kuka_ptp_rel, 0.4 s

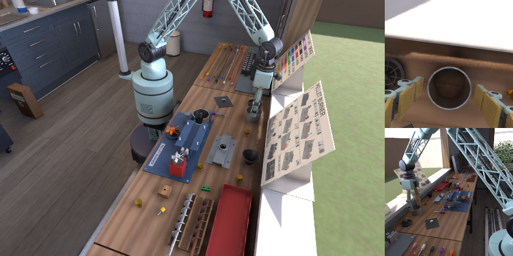R joints 109 34 98 0 48 -19, -228 -737 79, 0 0 -100, -100 2 0, 100. Torso joints 22. Base. Camera -1313 -692 823, 72 21 -66, 30 -95 3

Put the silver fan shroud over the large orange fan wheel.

PTP_REL {A1 0.04, A2 0.88, A3 0.50, A4 0.00, A5 -1.35, A6 -0.05}
